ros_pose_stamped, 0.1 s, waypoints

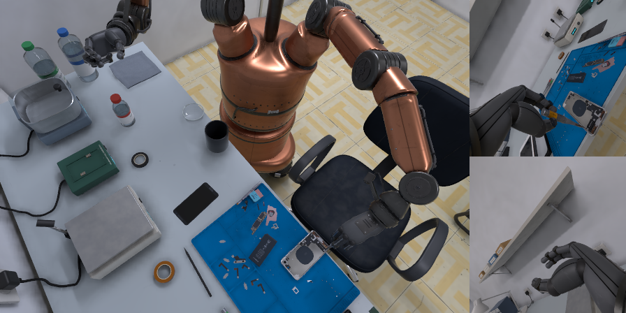R 464 -349 384, 79 60 15, 59 -80 12, 29, tips 13 18 105, 20 60 105, 5 60 105, -9 34 55. L 712 218 118, 22 -10 -97, -56 80 -21, 5, tips 7 -30 102, 18 -47 105, 5 -49 106, -8 -26 62. Camera 874 -42 793, -47 -3 -88, -13 99 3
right_pose: {position: {x: 0.4637, y: -0.3488, z: 0.3837}, orientation: {x: -0.604, y: -0.245, z: -0.732, w: 0.198}}
right_gripper: {position: 0.0295}
right_thumb: {thumb_x: 0.0128, thumb_y: 0.0181, thumb_z: 0.1046}
right_index: {index_x: 0.0202, index_y: 0.0599, index_z: 0.1053}
right_middle: {middle_x: 0.0050, middle_y: 0.0605, middle_z: 0.1055}
right_ring: {ring_x: -0.0085, ring_y: 0.0337, ring_z: 0.0551}
left_pose: {position: {x: 0.7124, y: 0.2180, z: 0.1177}, orientation: {x: -0.302, y: 0.945, z: -0.084, w: 0.089}}
left_gripper: {position: 0.0053}
left_thumb: {thumb_x: 0.0072, thumb_y: -0.0297, thumb_z: 0.1024}
left_index: {index_x: 0.0184, index_y: -0.0466, index_z: 0.1050}
left_middle: {middle_x: 0.0048, middle_y: -0.0487, middle_z: 0.1059}
left_ring: {ring_x: -0.0078, ring_y: -0.0260, ring_z: 0.0618}

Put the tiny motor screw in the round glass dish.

right_pose: {position: {x: 0.4641, y: -0.3481, z: 0.3838}, orientation: {x: -0.603, y: -0.247, z: -0.731, w: 0.200}}
right_gripper: {position: 0.0297}
right_thumb: {thumb_x: 0.0121, thumb_y: 0.0173, thumb_z: 0.1046}
right_index: {index_x: 0.0202, index_y: 0.0597, index_z: 0.1053}
right_middle: {middle_x: 0.0050, middle_y: 0.0607, middle_z: 0.1055}
right_ring: {ring_x: -0.0085, ring_y: 0.0338, ring_z: 0.0548}
left_pose: {position: {x: 0.7119, y: 0.2176, z: 0.1193}, orientation: {x: -0.301, y: 0.946, z: -0.083, w: 0.087}}
left_gripper: {position: 0.0000}
left_thumb: {thumb_x: 0.0095, thumb_y: -0.0354, thumb_z: 0.1009}
left_index: {index_x: 0.0178, index_y: -0.0422, index_z: 0.1035}
left_middle: {middle_x: 0.0048, middle_y: -0.0458, middle_z: 0.1047}
left_ring: {ring_x: -0.0080, ring_y: -0.0257, ring_z: 0.0617}
